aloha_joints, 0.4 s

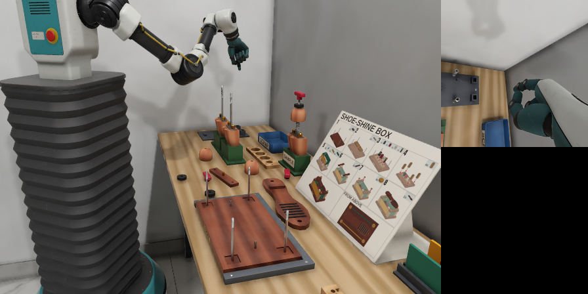R joints 36 32 93 22 -99 -3, 527 -451 348, -13 -17 -98, 99 -6 -12, 0, tips 33 78 95, 28 110 121, 5 41 63, -10 38 59, -22 37 54. Torso joints 453. Base. Camera -1015 -950 536, 88 33 -33, 35 -94 -1
[0.629, 0.554, 1.630, 0.382, -1.727, -0.055, 0.00, 0.033, 0.078, 0.095, 0.028, 0.110, 0.121, 0.005, 0.041, 0.063, -0.010, 0.038, 0.059, -0.022, 0.037, 0.054, 0.453, 0.000, 0.000, 0.000]

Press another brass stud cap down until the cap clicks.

[0.549, 0.249, 1.946, -0.132, -1.729, 0.127, 0.00, 0.033, 0.078, 0.095, 0.028, 0.110, 0.121, 0.005, 0.040, 0.064, -0.010, 0.037, 0.059, -0.022, 0.038, 0.055, 0.453, 0.000, 0.000, 0.000]
